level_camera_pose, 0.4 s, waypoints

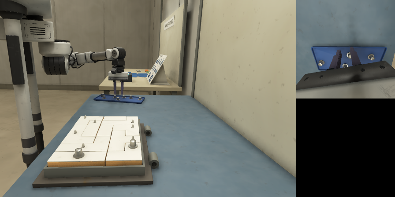R -165 252 1105, 0 100 -1, -100 0 -8, 28. Base. Camera 316, 1 25 97, 100 -3 0
R459563526500600499400500492028 B500500500

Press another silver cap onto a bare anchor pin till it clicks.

R456565538500600500400500492028
